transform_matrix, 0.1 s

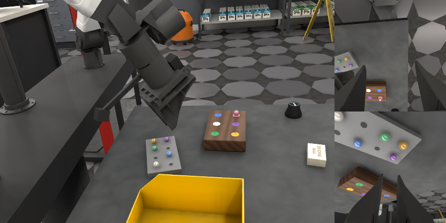R 360 -102 53, 40 27 -88, -57 82 -1, 22. L 269 44 167, 6 -4 -100, 5 100 -3, 75. Camera 452 -651 363, -15 88 -45, 99 11 -10
right matrix: -0.721 -0.568 0.397 0.360 -0.501 0.823 0.268 -0.102 -0.479 -0.006 -0.878 0.053; gripper: 0.022
left matrix: -0.997 0.048 0.065 0.269 0.046 0.998 -0.037 0.044 -0.067 -0.034 -0.997 0.167; gripper: 0.075

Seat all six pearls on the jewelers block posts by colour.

right matrix: -0.730 -0.568 0.381 0.351 -0.505 0.823 0.259 -0.107 -0.460 -0.003 -0.888 0.042
left matrix: -0.997 0.048 0.065 0.269 0.045 0.998 -0.037 0.044 -0.067 -0.034 -0.997 0.167
